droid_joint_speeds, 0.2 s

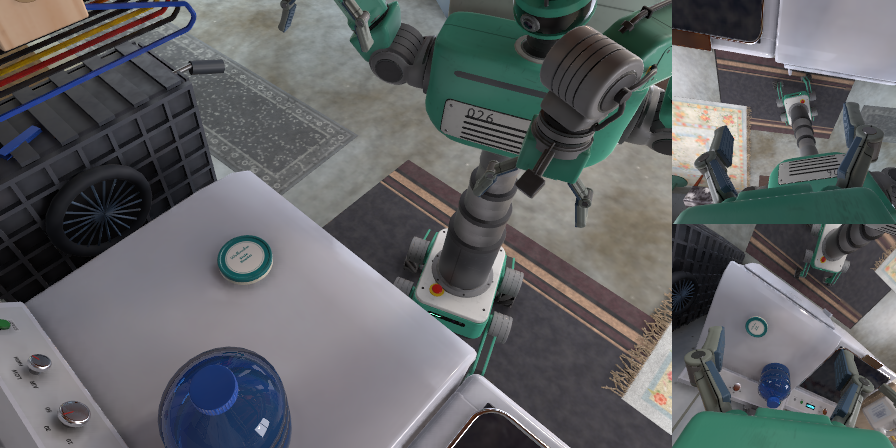R joints 170 38 49 89 -34 -110 39, 346 -321 424, 0 0 -100, 0 100 0, 116. L joints 155 -4 38 69 -12 -89 37, 472 40 332, 0 0 -100, 0 -100 0, 116. Torso joints 287. Base. Camera 992 -24 872, -56 -24 -79, -40 92 0

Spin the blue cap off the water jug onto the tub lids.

[0.02, 0.03, 0.00, 0.02, 0.00, -0.01, 0.00, 0.00, 0.01, -0.01, 0.01, 0.00, 0.01, 0.00, 0.01, 0.00, 0.000, 0.200, 0.211, -0.22]
